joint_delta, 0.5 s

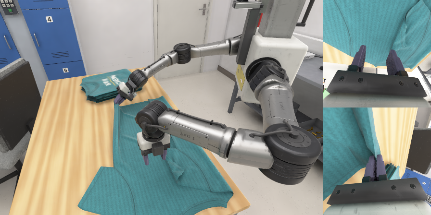R joints 82 -5 -99 52 58 -38 -47, 710 152 63, 62 40 -67, 57 36 74, 4. L joints 113 85 -115 106 91 -87 -37, 416 522 121, 0 0 -100, -84 -54 0, 49. Torso joints 220. Base. Camera 309 924 622, 16 -80 -58, -98 -20 0

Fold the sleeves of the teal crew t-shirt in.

R491452510443531515438496 L502552514521485478500500 B498503471
